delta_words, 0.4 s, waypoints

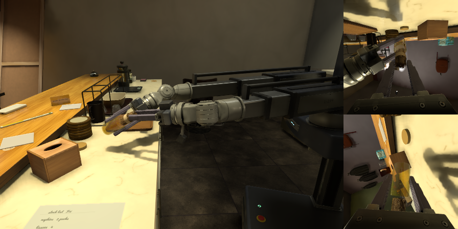R -212 280 686, -76 36 -54, 48 87 -10, 44. L -122 228 656, -93 14 35, -35 4 -94, 31. Camera 378, 0 33 94, 100 1 0

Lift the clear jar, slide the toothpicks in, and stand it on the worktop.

R right 0 tipnear 2 cw 1 tipright 2 close 3 L left 23 down 10 away 9 tipnear 2 cw 1 tipright 2 close 3
